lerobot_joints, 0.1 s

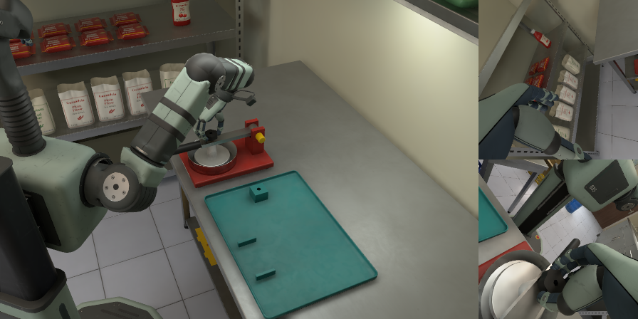R joints 136 20 1 80 -34 -85 -115, 462 -244 126, 1 -1 -100, -76 65 -2, 31, tips 13 16 104, 18 59 105, 3 61 105, -10 56 102. L joints 168 -14 -59 106 -61 -33 1, 429 343 320, 0 0 -100, -100 0 0, 81, tips 13 10 103, 18 -89 104, 3 -89 105, -11 -90 102. Torso joints 597. Base. Camera -524 -677 915, 73 26 -64, 33 -94 -1
{"right_j1.pos": 136.3, "right_j2.pos": 20.0, "right_j3.pos": 1.2, "right_j4.pos": 80.4, "right_j5.pos": -34.4, "right_j6.pos": -85.0, "right_j7.pos": -114.7, "right_grip.pos": 39, "right_thumb_x.pos": 12.6, "right_thumb_y.pos": 16.1, "right_thumb_z.pos": 104.0, "right_index_x.pos": 18.4, "right_index_y.pos": 58.8, "right_index_z.pos": 104.7, "right_middle_x.pos": 3.2, "right_middle_y.pos": 60.8, "right_middle_z.pos": 105.0, "right_ring_x.pos": -10.4, "right_ring_y.pos": 55.8, "right_ring_z.pos": 102.4, "left_j1.pos": 167.7, "left_j2.pos": -14.2, "left_j3.pos": -59.1, "left_j4.pos": 105.8, "left_j5.pos": -60.6, "left_j6.pos": -32.7, "left_j7.pos": 0.8, "left_grip.pos": 100, "left_thumb_x.pos": 12.6, "left_thumb_y.pos": 10.3, "left_thumb_z.pos": 103.3, "left_index_x.pos": 17.7, "left_index_y.pos": -89.0, "left_index_z.pos": 104.3, "left_middle_x.pos": 3.4, "left_middle_y.pos": -89.5, "left_middle_z.pos": 105.3, "left_ring_x.pos": -10.5, "left_ring_y.pos": -90.1, "left_ring_z.pos": 102.1, "t1.pos": 597.4, "forward.pos": 0.0, "left.pos": 0.0, "turn_left.pos": 0.0}

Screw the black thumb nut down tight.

{"right_j1.pos": 143.2, "right_j2.pos": 26.0, "right_j3.pos": 0.4, "right_j4.pos": 90.3, "right_j5.pos": -25.1, "right_j6.pos": -69.6, "right_j7.pos": -101.6, "right_grip.pos": 20, "right_thumb_x.pos": 14.5, "right_thumb_y.pos": 36.1, "right_thumb_z.pos": 99.3, "right_index_x.pos": 17.1, "right_index_y.pos": 46.8, "right_index_z.pos": 101.7, "right_middle_x.pos": 3.3, "right_middle_y.pos": 52.5, "right_middle_z.pos": 102.9, "right_ring_x.pos": -10.4, "right_ring_y.pos": 55.6, "right_ring_z.pos": 101.6, "left_j1.pos": 167.7, "left_j2.pos": -14.2, "left_j3.pos": -59.0, "left_j4.pos": 105.6, "left_j5.pos": -60.6, "left_j6.pos": -32.7, "left_j7.pos": 1.0, "left_grip.pos": 100, "left_thumb_x.pos": 12.6, "left_thumb_y.pos": 10.3, "left_thumb_z.pos": 103.3, "left_index_x.pos": 17.7, "left_index_y.pos": -89.0, "left_index_z.pos": 104.3, "left_middle_x.pos": 3.4, "left_middle_y.pos": -89.5, "left_middle_z.pos": 105.3, "left_ring_x.pos": -10.5, "left_ring_y.pos": -90.1, "left_ring_z.pos": 102.1, "t1.pos": 596.8, "forward.pos": 0.0, "left.pos": 0.1, "turn_left.pos": 0.0}
